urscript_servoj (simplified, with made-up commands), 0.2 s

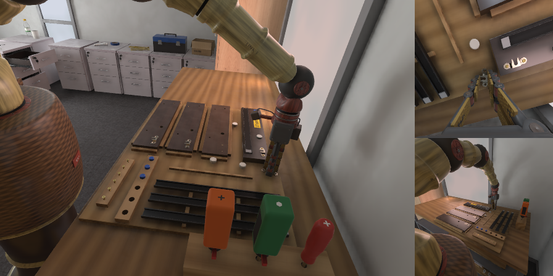R joints 10 60 14 50 0 55 24, 810 -133 34, -1 -1 -100, 54 84 -1, 18. Torso joints 276. Base. Camera 494 -615 487, 18 81 -55, 98 -17 6
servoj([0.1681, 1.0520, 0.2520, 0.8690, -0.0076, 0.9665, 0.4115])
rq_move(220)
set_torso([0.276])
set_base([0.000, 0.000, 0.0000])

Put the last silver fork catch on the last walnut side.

servoj([0.1671, 1.0080, 0.2588, 0.8992, -0.0053, 0.9658, 0.4198])
rq_move(241)
set_base([0.000, 0.000, -0.0001])
